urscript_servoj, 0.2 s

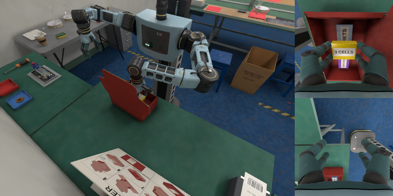R joints 126 89 -105 127 -77 106 40, 343 -346 972, 0 0 -100, -100 0 0, 81, tips 19 -48 131, 19 49 131, -19 48 131, -19 -48 131. L joints 85 37 -81 108 -92 97 69, 433 103 888, 0 0 -100, 100 -3 0, 55, tips 19 36 131, 19 -35 131, -19 -35 131, -19 36 131. Torso joints 603. Base. Camera 805 421 1489, -51 -36 -78, -57 82 -1
servoj([2.1918, 1.5552, -1.8326, 2.2193, -1.3414, 1.8499, 0.6927]) # right
rq_move(70) # right
set_thumb([0.019, -0.048, 0.131]) # right
set_index([0.019, 0.049, 0.131]) # right
set_middle([-0.019, 0.048, 0.131]) # right
set_ring([-0.019, -0.048, 0.131]) # right
servoj([1.4789, 0.6469, -1.4140, 1.8897, -1.6103, 1.6912, 1.2065]) # left
rq_move(129) # left
set_thumb([0.019, 0.036, 0.131]) # left
set_index([0.019, -0.035, 0.131]) # left
set_middle([-0.019, -0.035, 0.131]) # left
set_ring([-0.019, 0.036, 0.131]) # left
set_torso([0.603])
set_base([0.000, 0.000, 0.0000])

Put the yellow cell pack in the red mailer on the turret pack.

servoj([2.1919, 1.5561, -1.8326, 2.2201, -1.3419, 1.8501, 0.6925]) # right
set_thumb([0.019, -0.049, 0.131]) # right
servoj([1.4155, 0.6592, -1.4597, 1.9029, -1.6837, 1.6261, 1.2138]) # left
rq_move(163) # left
set_thumb([0.019, 0.028, 0.130]) # left
set_index([0.019, -0.021, 0.129]) # left
set_middle([-0.019, -0.021, 0.130]) # left
set_ring([-0.019, 0.022, 0.129]) # left
set_base([0.000, 0.000, 0.0001])
